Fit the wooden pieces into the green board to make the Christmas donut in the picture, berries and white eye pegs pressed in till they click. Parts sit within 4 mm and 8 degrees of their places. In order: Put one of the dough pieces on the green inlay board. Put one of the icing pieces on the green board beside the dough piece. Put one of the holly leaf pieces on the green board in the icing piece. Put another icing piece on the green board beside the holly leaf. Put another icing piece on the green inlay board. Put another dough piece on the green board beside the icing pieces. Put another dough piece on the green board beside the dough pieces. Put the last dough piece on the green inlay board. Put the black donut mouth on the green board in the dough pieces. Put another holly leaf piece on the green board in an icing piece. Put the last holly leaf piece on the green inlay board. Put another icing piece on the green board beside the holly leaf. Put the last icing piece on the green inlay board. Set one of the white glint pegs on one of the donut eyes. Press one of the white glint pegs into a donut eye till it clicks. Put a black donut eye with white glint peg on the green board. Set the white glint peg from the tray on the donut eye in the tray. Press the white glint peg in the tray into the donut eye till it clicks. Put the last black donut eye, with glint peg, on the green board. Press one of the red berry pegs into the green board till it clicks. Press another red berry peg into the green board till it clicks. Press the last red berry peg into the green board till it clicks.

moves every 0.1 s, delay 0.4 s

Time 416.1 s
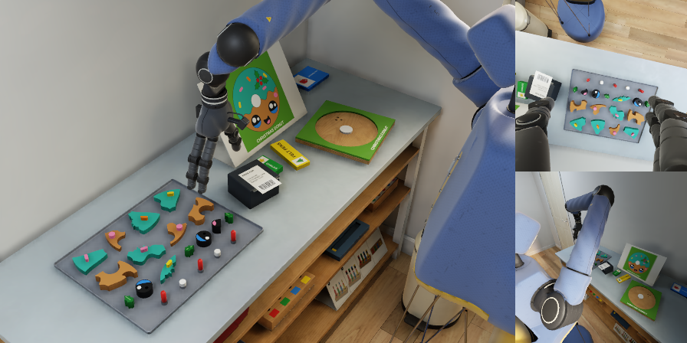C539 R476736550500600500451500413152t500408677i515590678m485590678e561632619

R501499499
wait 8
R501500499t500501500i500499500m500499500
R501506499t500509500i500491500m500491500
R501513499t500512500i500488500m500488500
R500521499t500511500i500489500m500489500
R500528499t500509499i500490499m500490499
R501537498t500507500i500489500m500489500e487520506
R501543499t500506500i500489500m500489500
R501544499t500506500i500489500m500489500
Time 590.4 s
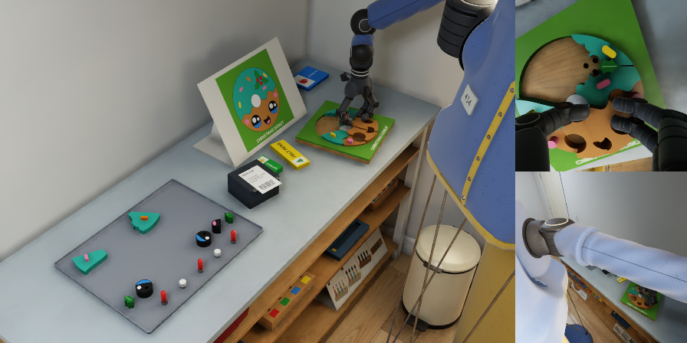C539 R588810706502600495584501554032t500472659i515526661m485526660e679666710

R500499499500500500500t500505498i500496499m500496499
Rt500500499i500499500m500499500
Rt500498500i500502500m500502500
R499499499t500497500i500503500m500503500
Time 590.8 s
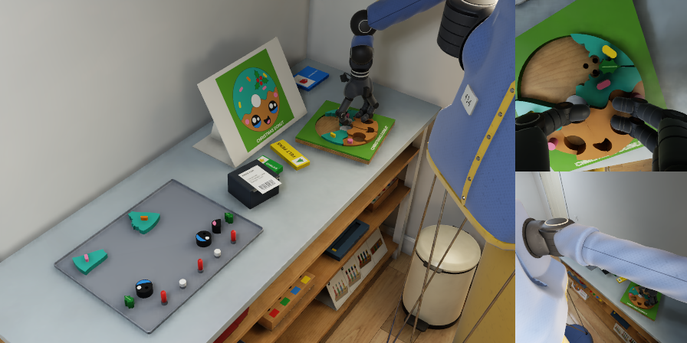C539 R588810706502600495584501554032t500472659i515526661m485526660e678667710

hold
Rt500499500m500501500
R500496499
R500491499i500501499
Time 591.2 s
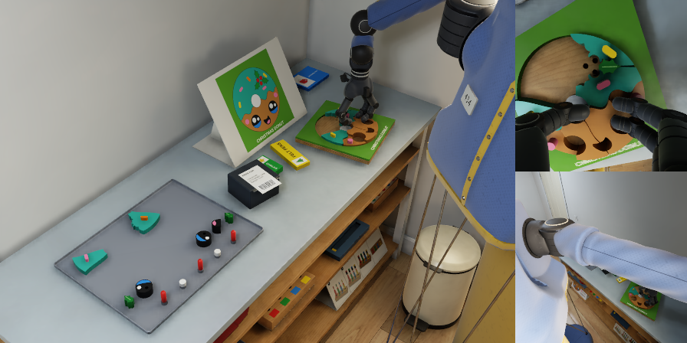C539 R588810706501600495584502554034t500471658i515527661m485528660e678667710

R499484497e502498499
R496477495i500500499e503496499
R490473488e496494502
R481472479e486494506
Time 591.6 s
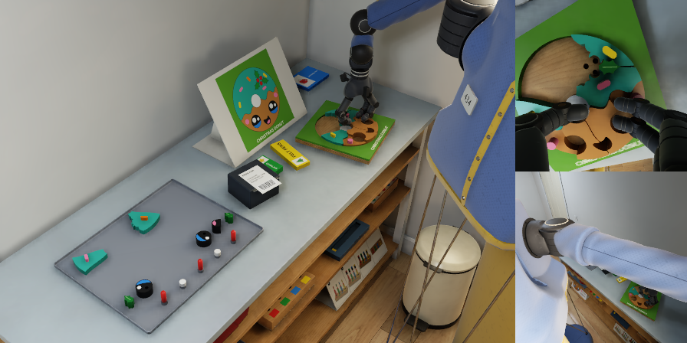C539 R588809706502600495584501554037t500469658i515529661m485529660e679666710

R474475471500507499500t500501500i500499500m500499500e481501508
R470480466500520499500t500504499i500497499m500496499e477507509
R468487462500529499500t500501500i500499500m500499500e470509511
R465492460501532499500t500504499i500497499m500496499e463511513
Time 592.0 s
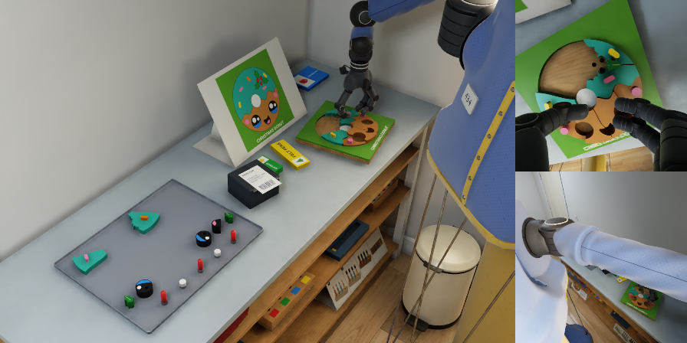C539 R584799701501600495584502554037t500469658i515529660m485529660e678663710

R462493457501532499500t500500501i500499500m500499500e454510514
R459496453500530499500t500503499i500497499m500497499e443509514
R457498449500530499500t500499501i500500501m500501501e435507514
R456499449500530499500m500501500e428505511
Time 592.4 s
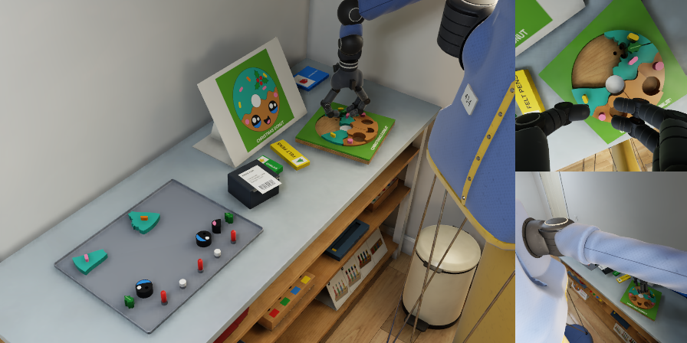C539 R570793687500600496598501521033t500472658i515527660m485527660e667667714

R456499449500529499500e424501508
R458498451500528499500m500501500e421496503
R461498452500528499500e421493498
R461498453500527500500e424492494
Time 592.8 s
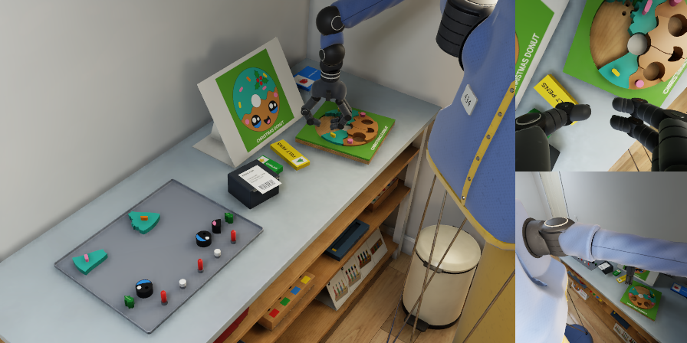C539 R552792667500600497597500476031t500473658i515526660m485526660e640669720

R461498454500526500500
R462499454499527500500
R463499454499527500500
R462498454499527500500
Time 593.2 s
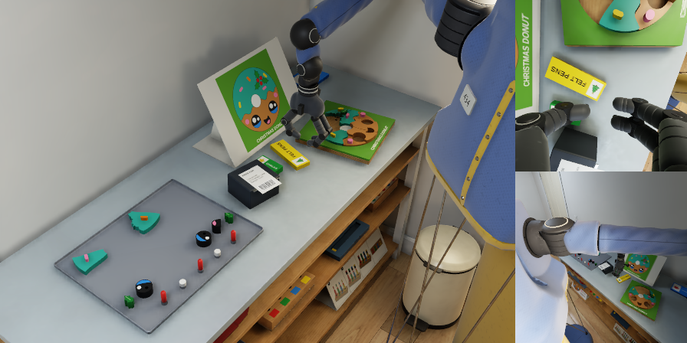C539 R534792647499600498580499440032t500472659i515526660m485526660e605666720

R461498454499527499500
R461498453499527499500e432489468
R458498451500529500500
R457497449500530500500
